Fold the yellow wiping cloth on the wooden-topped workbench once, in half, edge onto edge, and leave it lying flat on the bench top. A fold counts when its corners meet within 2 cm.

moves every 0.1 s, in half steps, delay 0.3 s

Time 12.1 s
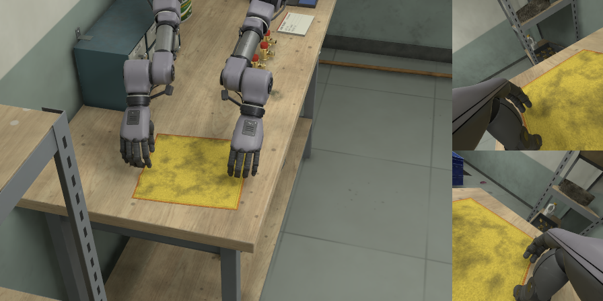C540 R441778576512599497484499401050t515514624i523579626m505579625r486580622l465580609e452703676 L500778566488599501519501598050t515486624i523421626m505421625r486420622l465420609e524703664

R503520501 L500518500
R502514499 L500514500
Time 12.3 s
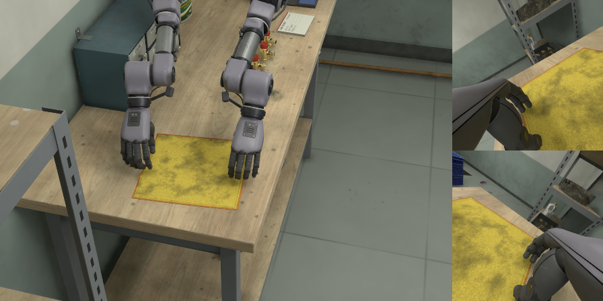C540 R442780576512599497484499401050t515514624i523579626m505579625r486580622l465580609e452703675 L500780566488599501519501598050t515486624i523421626m505421625r486420622l465420609e525703662

R502508499 L500508500
R500506500 L500508500m500499500
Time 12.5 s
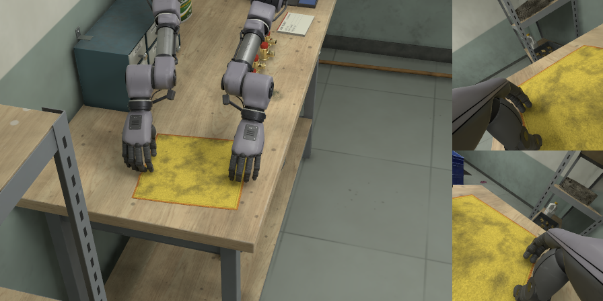C540 R442782576512599497484499401050t515514624i523579626m505579625r486580622l465580609e452702674 L500782566488599501519501598050t515486624i523421626m505421625r486420622l465420609e525702661

R501508502 L501508502502500499500
Rm500502501
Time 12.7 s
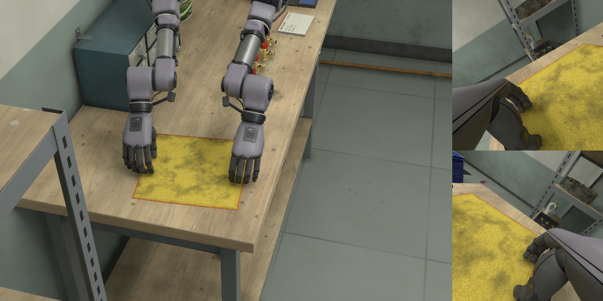C540 R442783576512599497484499401049t515514624i523579626m505579625r486580622l465580609e451702674 L500783566488599501519501598050t515486624i523421626m505422625r486420622l465420609e525702661

Rt500503500i500496500m500498501r500497500l501496500 Lt500496500i500504500m500502501r500503500l501504500
Rt500505500i499494500m500496501r500495500l501494500 Lt500495500i500505500m500504501r500505500l501506500
